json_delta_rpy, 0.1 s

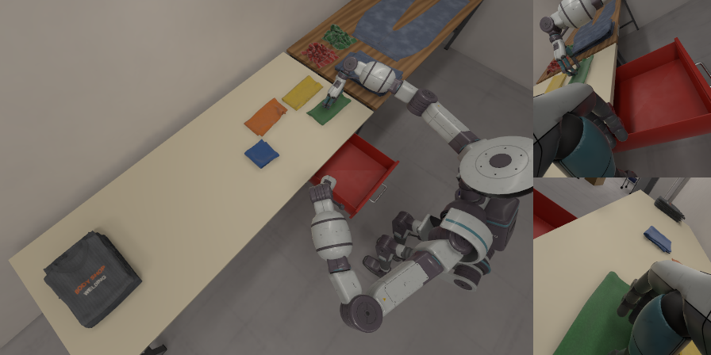R 941 -253 845, 1 5 -100, 3 100 5, 50, tips 21 23 153, 30 93 155, 6 93 155. L 600 308 935, -1 0 -100, -30 96 0, 44, tips 21 -26 153, 30 -90 154, 6 -90 154. Base. Camera 498 891 2178, 27 -33 -90, -74 -67 2

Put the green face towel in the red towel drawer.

{"right": {"position": {"x": -0.2, "y": 0.0, "z": -3.6}}}
